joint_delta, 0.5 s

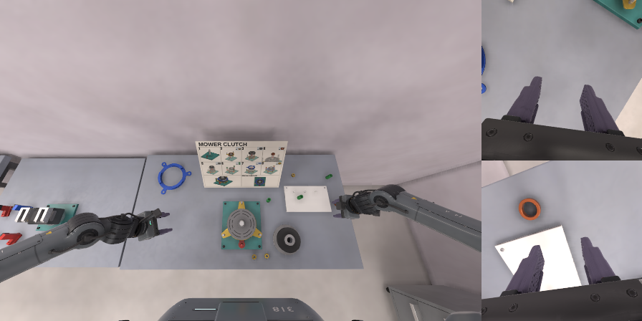R joints 69 75 -119 100 -42 -13 27, 305 -470 83, 0 0 -100, -99 12 0, 54. L joints 79 88 -131 128 -30 -14 -139, 242 320 158, 12 -33 -94, -94 -34 0, 55. Torso joints 641. Base. Head 0 67. Camera 218 0 900, 39 0 -92, 0 -100 0

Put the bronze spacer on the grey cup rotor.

R500447480349528594451500 L499499499499501500500500 B500500500
